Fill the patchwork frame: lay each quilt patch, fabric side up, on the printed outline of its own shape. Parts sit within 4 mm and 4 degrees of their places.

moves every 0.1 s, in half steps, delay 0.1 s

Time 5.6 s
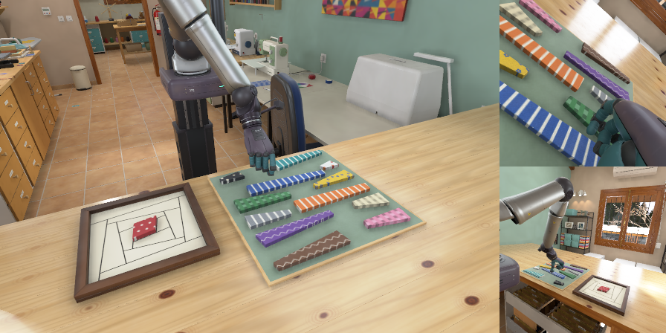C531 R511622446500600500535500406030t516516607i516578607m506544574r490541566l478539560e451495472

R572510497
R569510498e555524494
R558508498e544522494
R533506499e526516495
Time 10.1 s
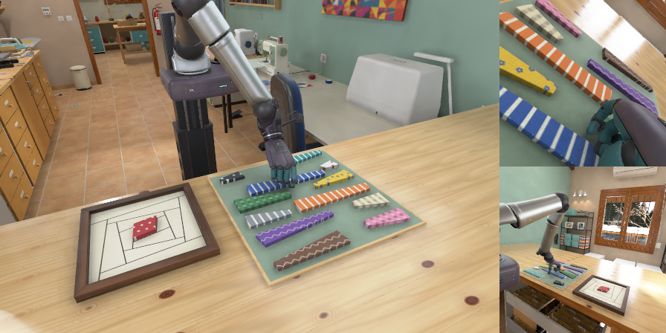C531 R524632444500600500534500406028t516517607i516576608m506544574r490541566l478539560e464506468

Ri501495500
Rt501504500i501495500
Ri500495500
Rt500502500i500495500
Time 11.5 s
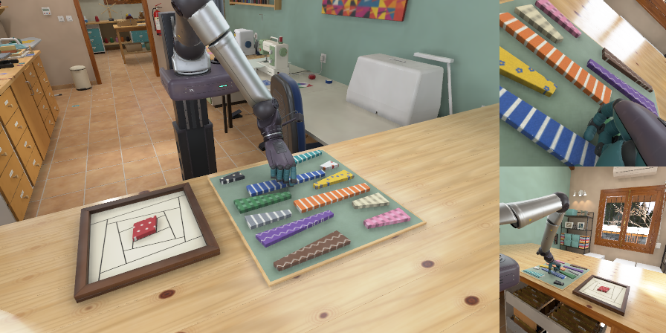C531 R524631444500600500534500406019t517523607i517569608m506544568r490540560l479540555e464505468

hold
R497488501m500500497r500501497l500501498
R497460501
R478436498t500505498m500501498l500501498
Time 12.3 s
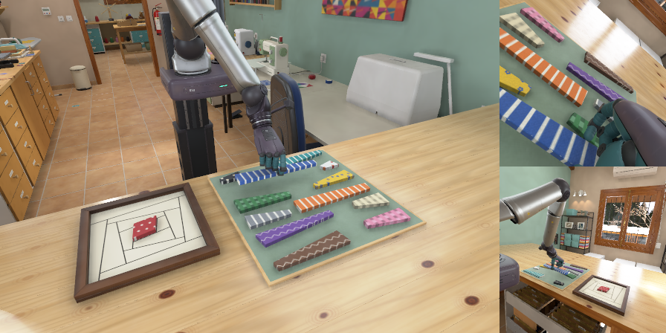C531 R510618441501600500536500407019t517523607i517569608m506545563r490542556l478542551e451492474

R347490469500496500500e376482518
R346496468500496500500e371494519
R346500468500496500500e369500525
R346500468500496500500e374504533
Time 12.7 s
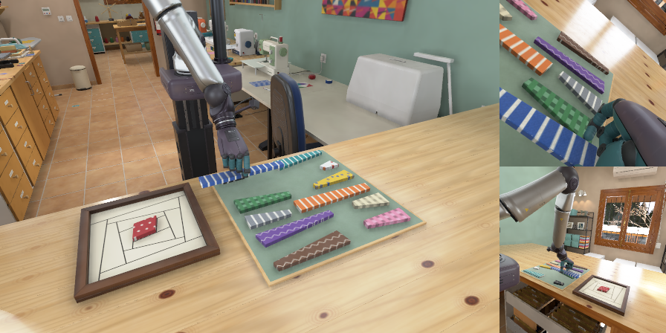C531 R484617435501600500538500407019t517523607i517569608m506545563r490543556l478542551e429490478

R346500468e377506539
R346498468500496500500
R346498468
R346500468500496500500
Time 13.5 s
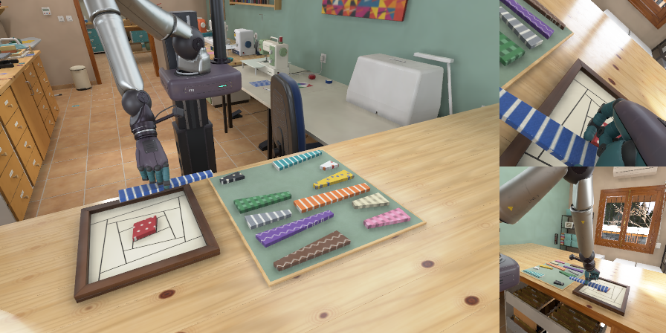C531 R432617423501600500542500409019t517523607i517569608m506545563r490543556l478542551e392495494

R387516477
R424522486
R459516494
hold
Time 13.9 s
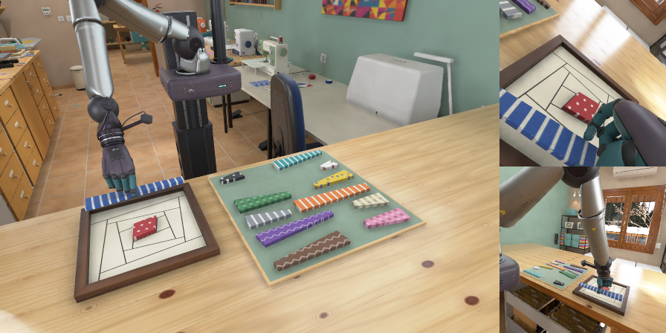C531 R416620420501600500543500410019t517523607i517569608m506545563r490543556l478542551e384502498

hold
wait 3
R503498502
R505498503
hold
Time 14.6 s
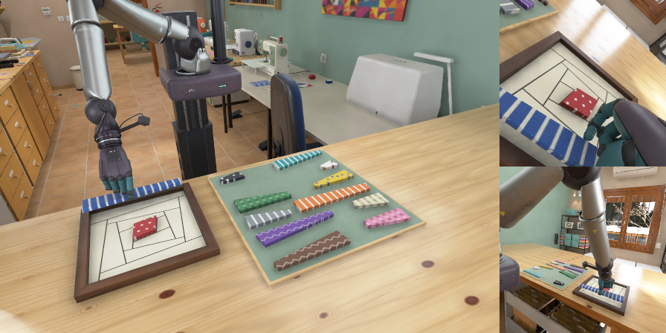C531 R416621420501600500543500410019t517523607i517569608m506545563r490543556l478542551e384502498

hold
hold
R503518502498498503500
R505534503497498505500
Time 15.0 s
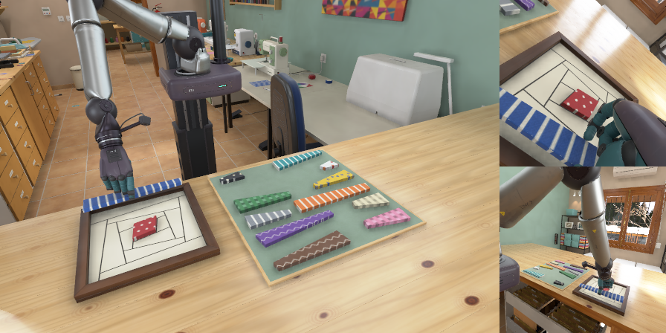C531 R416621420500600500543500410019t517523607i517569608m506545563r490543556l478542551e384502498

R505536503
R503524502
R502518504499500502500
R502516504
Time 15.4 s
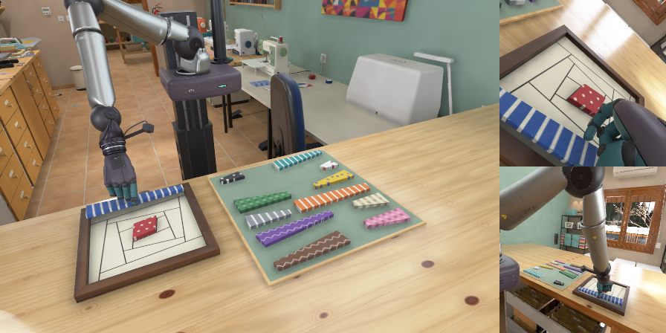C531 R416627420498600499543500410019t517523607i517569608m506545563r490543556l478542551e383506496

R505512503
R505508503
R505506503501500498500
R502506504503500495500
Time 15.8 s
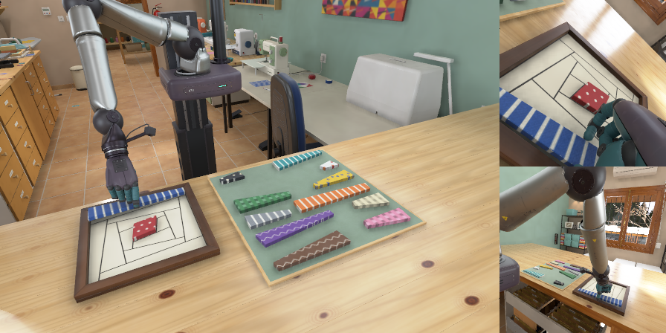C531 R417629420498600499543500410019t517523607i517569608m506545563r490543556l478542551e383508495

R499506506501500494500
R498504508501500494500
R498502508
hold
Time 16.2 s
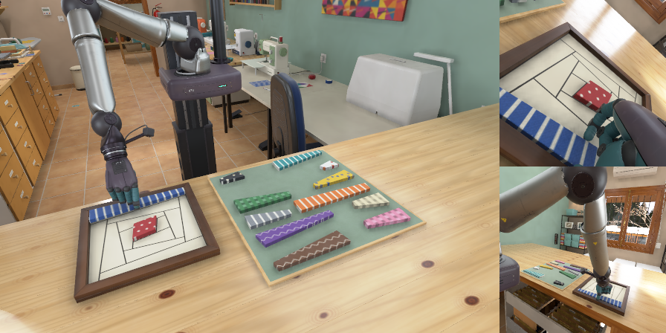C531 R417630421502600500543499410019t517523607i517569608m506545563r490543556l478542551e381510496

hold
hold
Rt500504498i500496498
R501496503t500501499i500498499
Rt500499500i500501500
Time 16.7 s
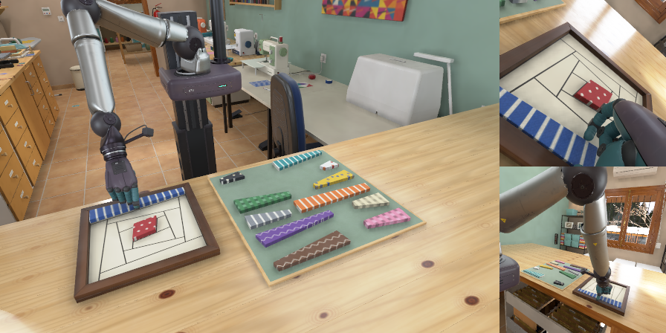C531 R417630421502600500543499410019t517523607i517569608m506545563r490543556l478542551e380510496

R502490504t500496500i500503500
R512474500t500495501i500504500
R526456495t500499500m500499504r500500503l500499501
R565448486m500499506r500499504l501497503
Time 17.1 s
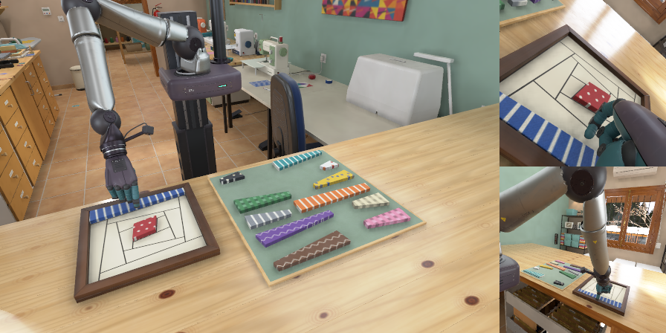C531 R418626421502600500543499410025t517519608i517573608m506544564r490542557l478541551e382507496

R602452476m500500506r500498507l501498505
R632468469m500500506l500499503
R644482464i500500499m500500505r500500503l500500502
R649492465t500501499m500499504r500500502l500500502
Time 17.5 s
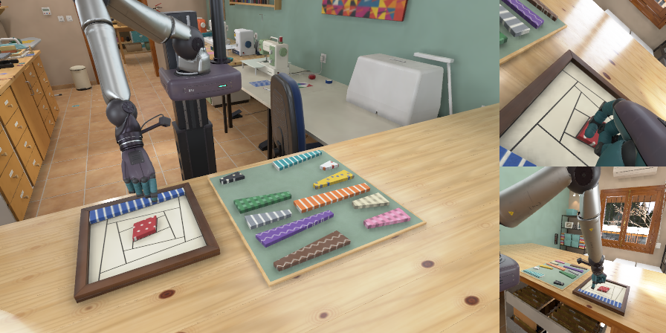C531 R438620415502600500543500410023t517520607i517573608m506544572r490541563l478539556e397499487

R650496466m500500502r500500502
R648496466499500502500m500500501r500500502l501500502
R648498466r500500502
R648498466l500500502
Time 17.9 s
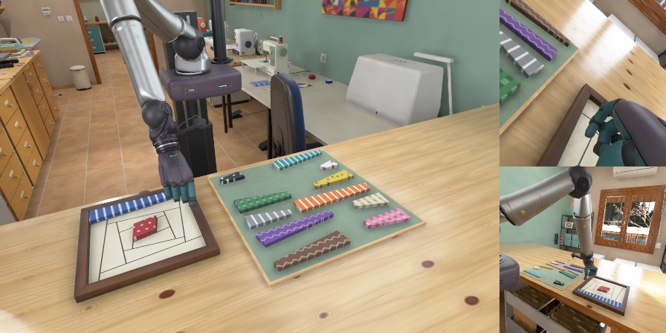C531 R463620409501600501543500410022t517521606i517573607m506544574r490541566l479539558e420497475

R649498465
R649496465l500500501
R649496465499500502500
R649498465
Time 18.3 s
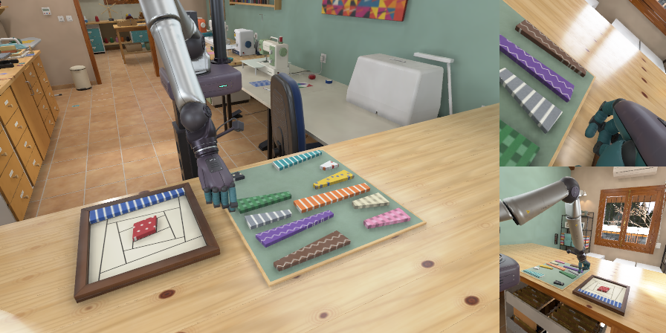C531 R488620403501600501543500410022t517521606i517573607m506544574r490541566l479539560e447497471

R648498466
R648500466
R643504466497498501500e666554532
R620516473e638562528
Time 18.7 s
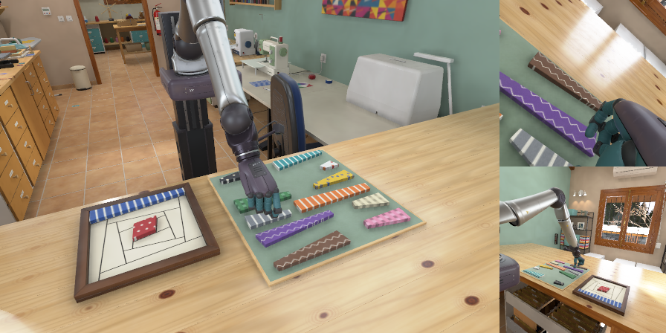C531 R513621396500600501543501410022t517521606i517573607m506544574r490541566l479539560e476503474

R590524480e601562520
R550520491e555542510
Re524524503
R503502499
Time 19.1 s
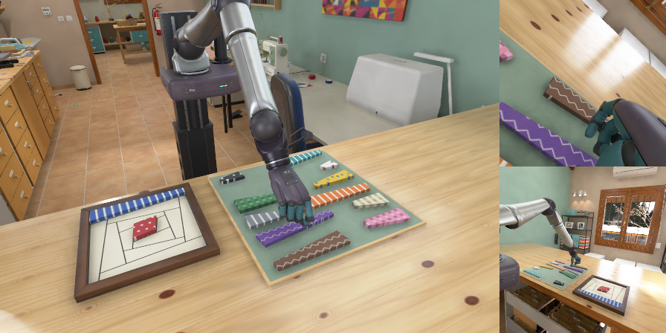C531 R525625394500600500544500410022t517521606i517573607m506544574r490541566l479539560e489511477

hold
hold
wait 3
R493498500
hold
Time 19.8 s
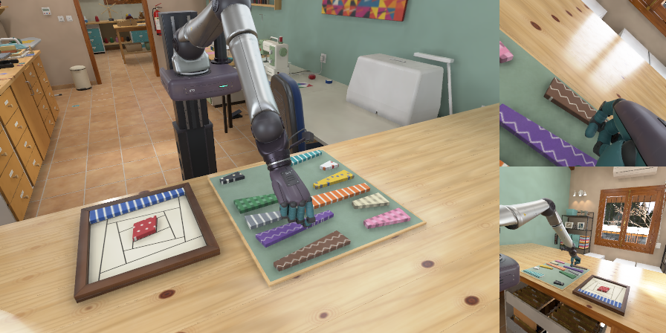C531 R525625394500600500544500410022t517521606i517573607m506544574r490541566l479539560e489511477

R493498500
hold
hold
hold
R497514501
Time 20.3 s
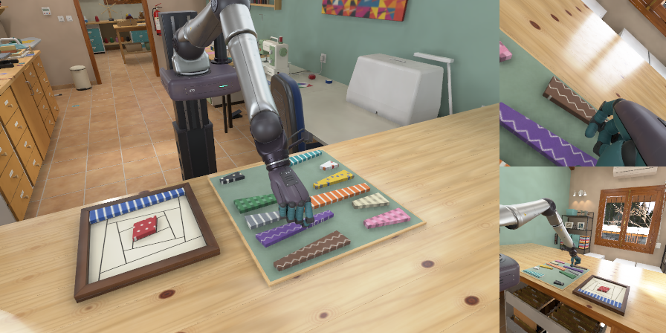C531 R525625393500600500544500410022t517521606i517573607m506544574r490541566l479539560e488511476

R499530502
R499536502
R497530501
R497520501
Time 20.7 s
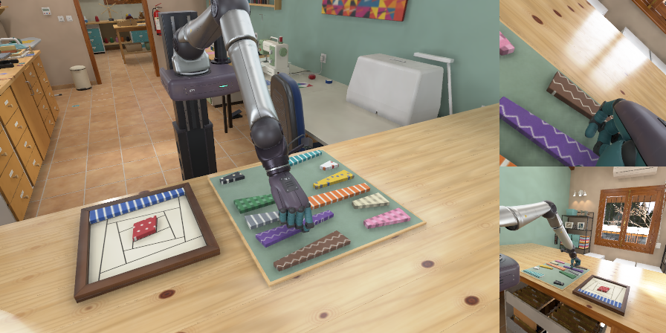C531 R525630393500600500544500410022t517521606i517573607m506544574r490541566l479539560e488514475

R499512502
R499506502
hold
hold
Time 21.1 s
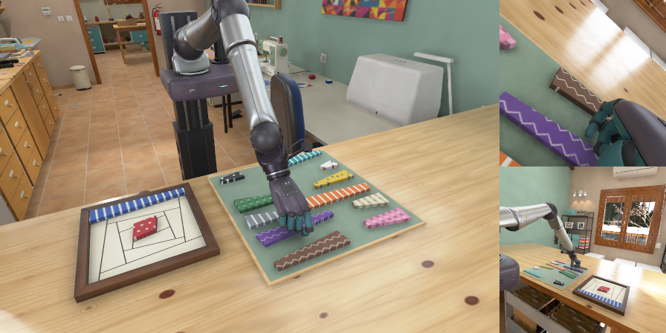C531 R525632393500600500544500410022t517521606i517573607m506544574r490541566l479539560e488516474

Rt500505500i500495500
hold
Ri500495500
Ri500495500
Rt500497500i500499500
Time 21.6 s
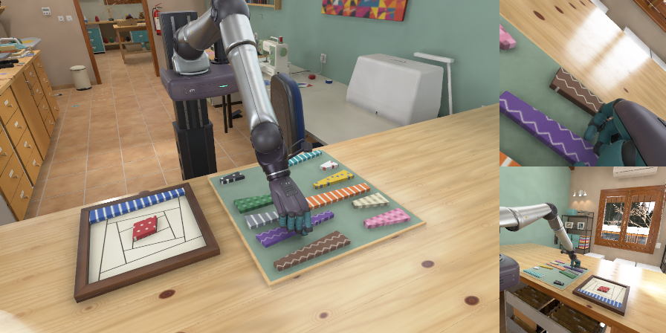C531 R525631393500600500544500410015t517525606i517567608m506544574r490541566l479539560e488516474

Rt500500499i501498499m500500499r500500499l500500499
Rt500502499i501497498m500500497r500500497l501500497
Rt500505499i500495499m500500497
Ri500495499m500500497r500500497l501501497
Rm500500497r500500497l501500497
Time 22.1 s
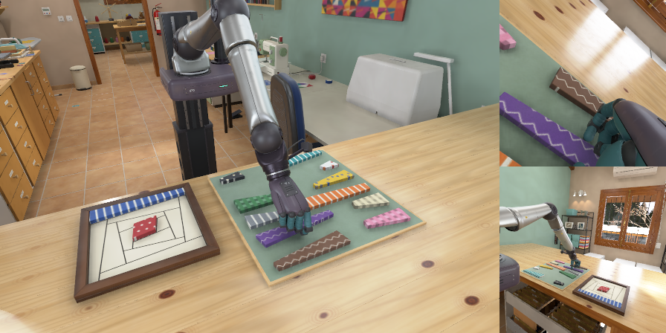C531 R525631393500600500544500410015t517525606i517567608m506544571r490541564l479539557e488516474

Rm500500497r500500497l500500498
Rm500500497r500500497l500500498
hold
Rm500500497r500501497l500501498
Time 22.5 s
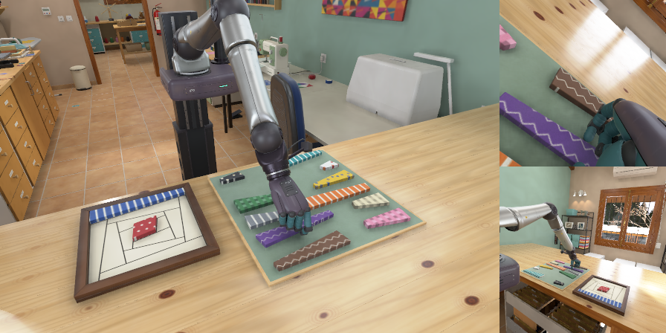C531 R525631393500600500544500410015t517525607i517567608m506544567r490540560l479540554e488516474

hold
R497484501m500500497r500501498l500501498
R496458502
R472436499500510500500m500501498r499501498l500501499
R432428496500528500500
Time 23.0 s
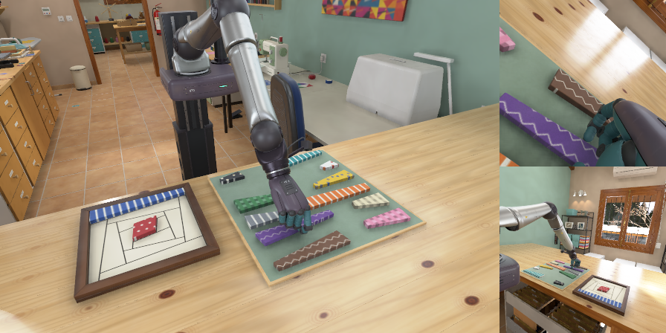C531 R525628393500600500544500410015t517525607i517567608m506544564r490542557l479541551e488512476

R389440493500544500500
R365460490500554500500
R352480489500558500500
R347490488500560500500
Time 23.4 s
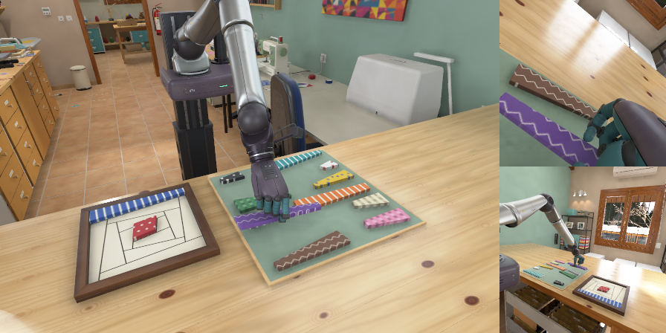C531 R507619392500600500520500402016t517525607i517567608m506545563r490542556l478541551e489504481

R346496490502560501500
R346498490501560503500
R346498490501560503500
R347498488499560502500
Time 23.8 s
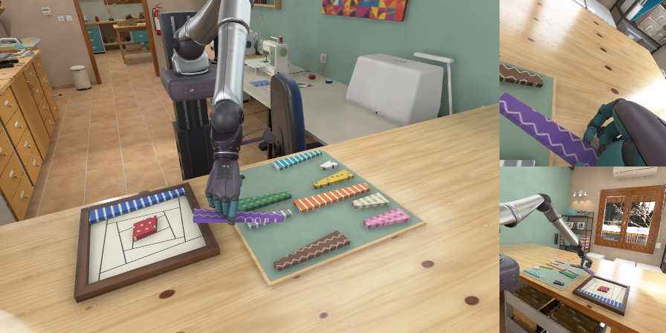C531 R481618390500600500485500401016t517525607i517567608m506545563r490542556l478541551e494508482

R347498488499562502500
R347498488499562502500
R349498489499560502500e510580476
R349498489500560500500e494580468
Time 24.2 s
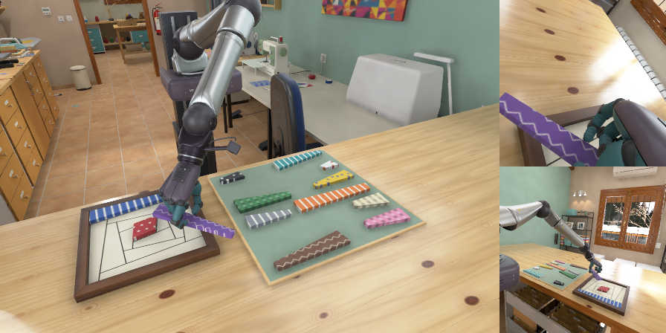C531 R455618387500600500450500413016t517525607i517567608m506545563r490542556l478541551e497518479

R346500490500560500500e481584462
R346498490500560500500
R347500488499560502500
R349500489499560502500
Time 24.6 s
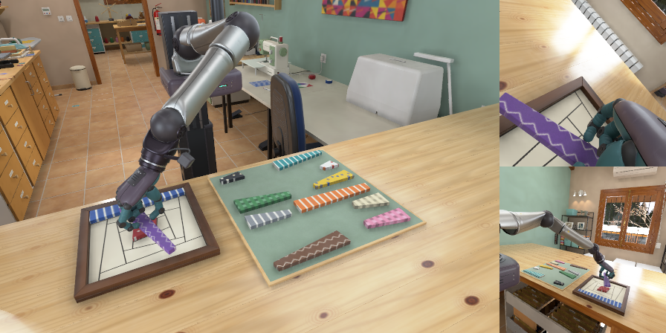C531 R430618385500600500423501436016t517525607i517567608m506545563r490542556l478541551e491531472

R364508491499554502500
R391520494500544500500
R427524497500530500500
R462516500
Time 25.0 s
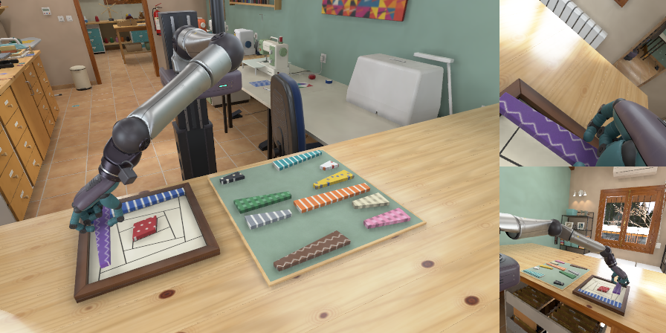C531 R408620383500600500407500462016t517525607i517567608m506545563r490542556l478541551e480541465

hold
hold
hold
hold
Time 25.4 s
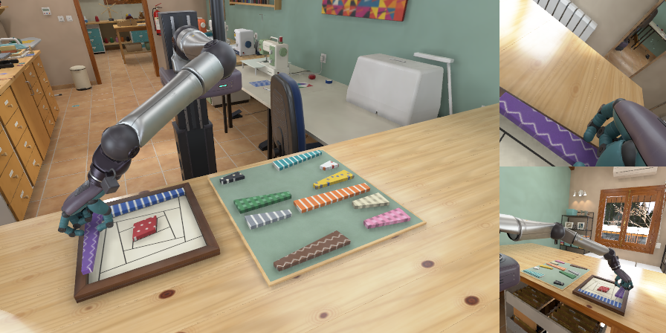C531 R405622383500600500406500466016t517525607i517567608m506545563r490542556l478541551e478543464

hold
R501498503
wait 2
R502514501503498502500
R504526500508496502500
R503530502
R502522501
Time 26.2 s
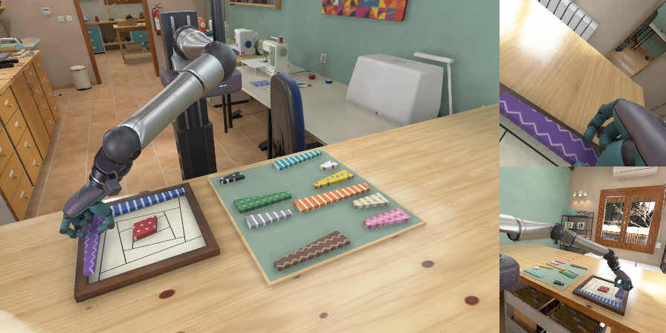C531 R405624383499600503406500465016t517525607i517567608m506545563r490542556l478541551e478545464

R502518501502500501500
R501514498
R502512497
R501508498
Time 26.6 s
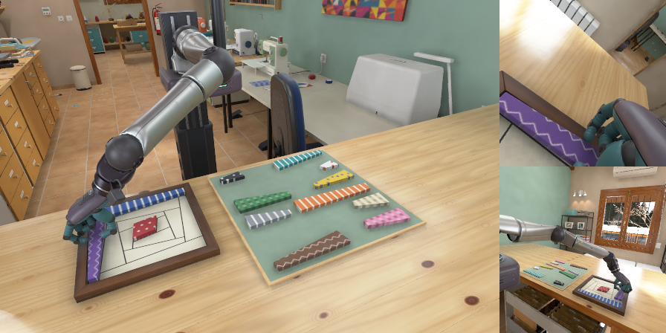C531 R406628383498600504406500465016t517525607i517567608m506545563r490542556l478541551e477547464

R500506500496502500500
R499506502492502498500e507510504
R496506502492500498500
R492506502492498498500
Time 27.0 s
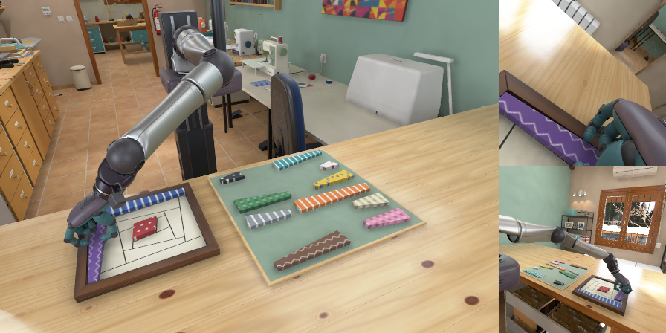C531 R406629382499600501406500465016t517525607i517567608m506545563r490542556l478541551e477549464

hold
hold
hold
R499498502
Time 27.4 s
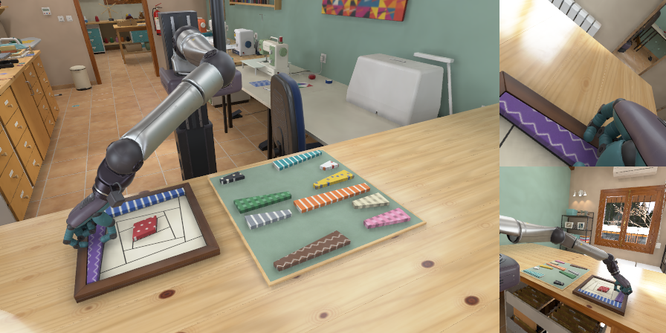C531 R405630382500600499406499465016t517525607i517567608m506545563r490542556l478541551e477549464

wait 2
Rt500502499i501497499
R499496502t499500500i500499500
Rt500498500i500502500
R501490503t499495500i499504500
R506472506500494500500t500497500i499505500m500500501r500500501l500500501
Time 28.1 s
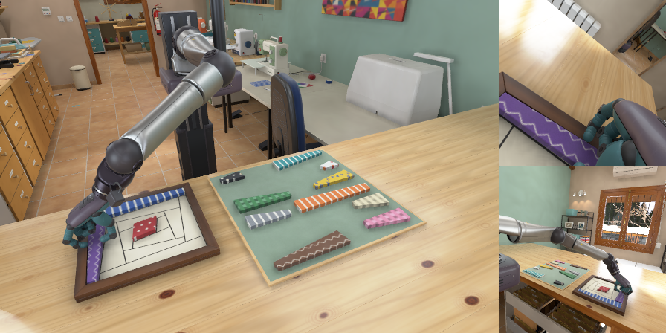C531 R405630382500600499406499465017t517524607i517568608m506545563r490542556l478541551e477548464

R515452509500482500500t499496500i499506500m500499505r500500503l500500503
R536446518501458498500t500496500i500506499m500498507r500499503l500499503
R554454526501434498500i500504499m500499507r500498507l501498505
R566472534500420500500m500500506r500499505l500499503
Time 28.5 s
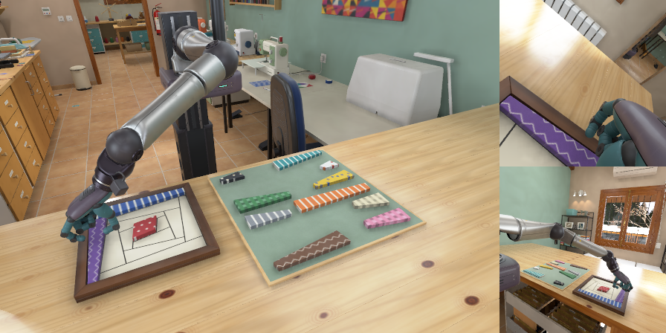C531 R408623384501600499413500451026t516519607i516576608m506543568r490541559l478541554e481534466

R570488536500416500500m500501504l500500503
R566496534500422500500r500500502l500500502
R561496531500430500500m500500501r500500502
R557496526500434500500m500500501l501500501
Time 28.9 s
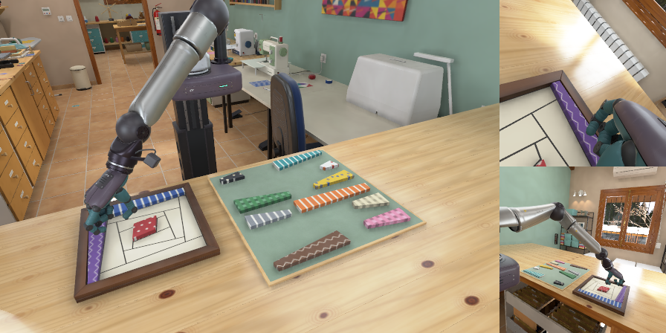C531 R420621389501600500444501417028t516518607i516577607m506544573r490540564l478540558e465506468

R558494524500432500500r500500501l501500501
R559492522500430500500
R564492525498426499500l500499501
R569494529498418499500
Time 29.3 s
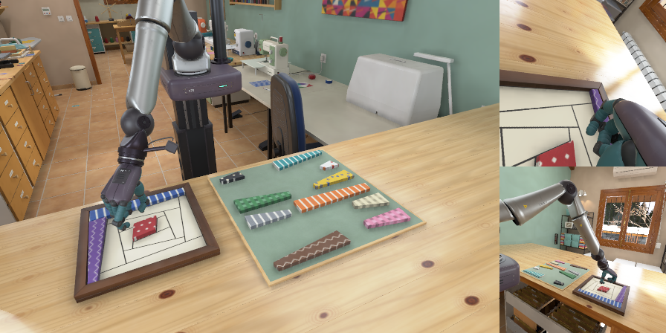C531 R430621394500600501481501402027t516518607i516577607m506544574r490540566l479540559e435496472

R572496532498414499500
R573496533499410497500
R572498535499410497500
R574500536499410497500l501500500
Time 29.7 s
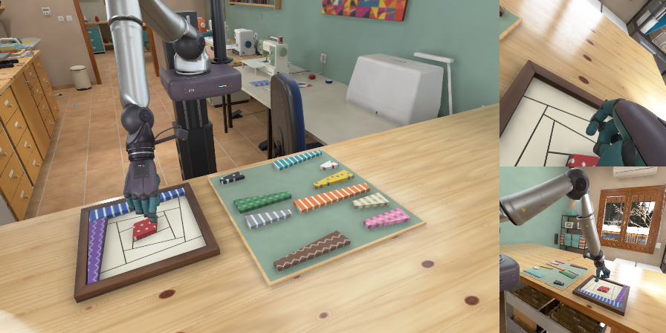C531 R443620399500600500531500405027t516518607i516577607m506544574r490540566l478539560e413499476

R573502538501410498500
R573504538501410498500e462548493
R575504539501410498500
R575504539501412498500
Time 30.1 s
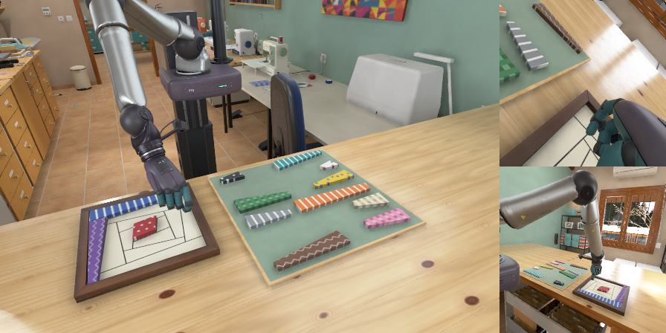C531 R455619404500600500575500434027t516518607i516577607m506544574r490540566l479539560e405506476

R575502539503412499500
R575502539503410499500
R573500538503410499500
R574500536501410498500
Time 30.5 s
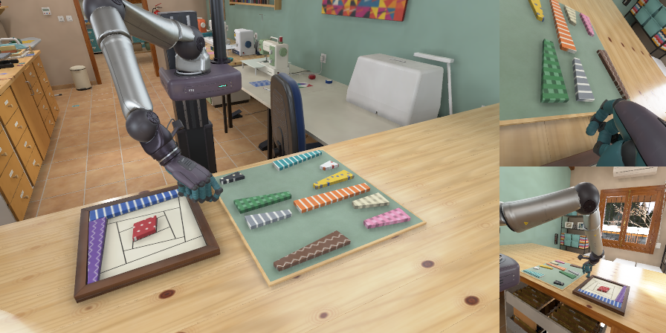C531 R468620410500600500598500481028t516518607i516577607m506544574r490540566l479539560e408514471

R574500536500412500500
R576500537500412500500
R576500537500412500500
R576498537500412500500
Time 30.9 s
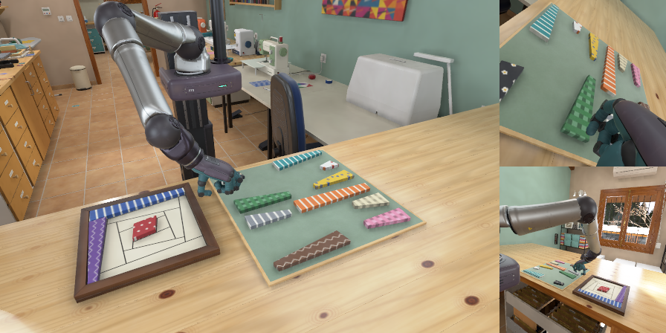C531 R481620416500600500594500534028t516518607i516577607m506544574r490540566l479539560e419520465

R576500537500412500500
R574498536500412500500
R577500536502412501500
R577498536502412501500
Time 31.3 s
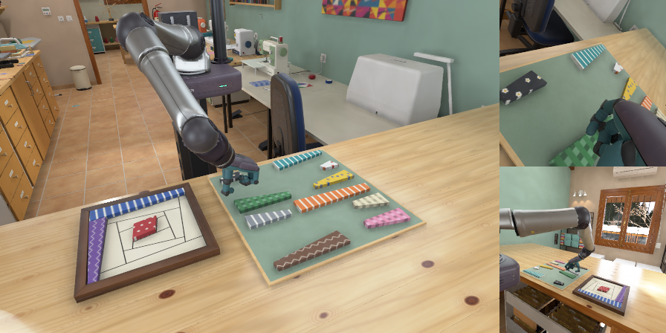C531 R494620422500600500564500577028t516518607i516577607m506544574r490540566l479539560e435526460

R576498537500412500500
R574498536500412500500
R574498536499412502500
R574500536499412502500
